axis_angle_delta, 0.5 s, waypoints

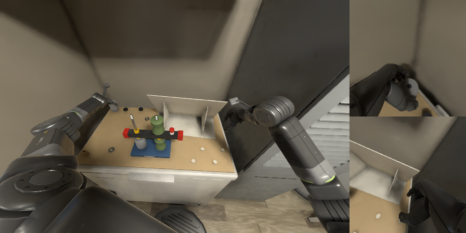R 501 -40 1073, -5 26 -97, 99 17 0, 31, tips 16 15 124, 15 79 125, 6 43 74, -10 40 66, -22 39 59. L 526 754 935, 61 0 -79, 0 -100 0, 70, tips 15 -4 124, 21 -89 126, 4 -90 126, -13 -90 122, -28 -91 108. Base. Head 23 44. Camera 68 36 1481, 66 28 -70, 40 -92 0

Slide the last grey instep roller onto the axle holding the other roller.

right position: 0.0 0.0 0.0; rotation: 0.14 0.99 0.09 0.1; gripper: 3.2; thumb: 0.1 0.0 0.0; index: 0.0 0.0 0.0; middle: 0.0 0.0 0.0; ring: 0.0 0.0 0.0; little: 0.0 0.0 0.0
left position: 0.1 -0.1 -0.1; gripper: 5.8; thumb: 0.0 -0.8 0.0; index: 0.0 0.8 0.0; middle: 0.0 0.8 0.0; ring: 0.0 0.8 0.0; little: 0.0 1.1 0.1
base: 0.0 0.0 0.0
